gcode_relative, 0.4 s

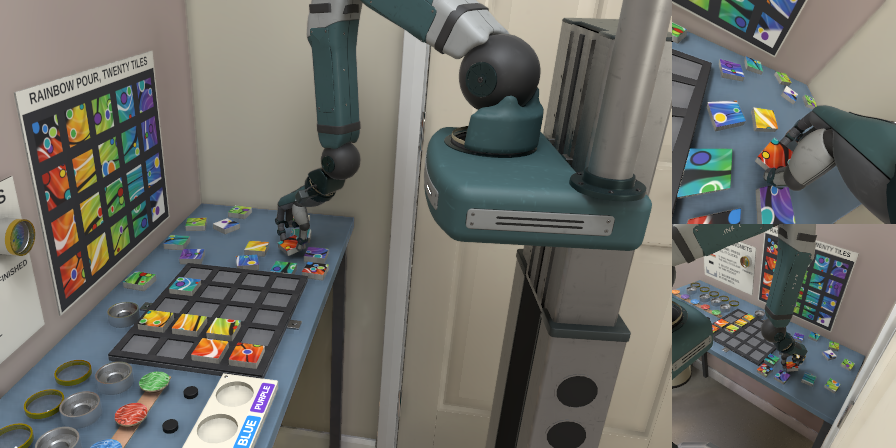R 409 -233 33, 6 6 -100, 73 -68 0, 26, tips 15 19 124, 15 75 125, 7 44 64. Base. Camera 227 899 593, 7 -91 -41, -100 -9 2

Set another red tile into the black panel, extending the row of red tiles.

G91 G1 X13.8 Y35.2 Z38.9 A-1.4 B11.4 C20.0 S10.6
M100 (middle) 0.0 1.0 -0.5
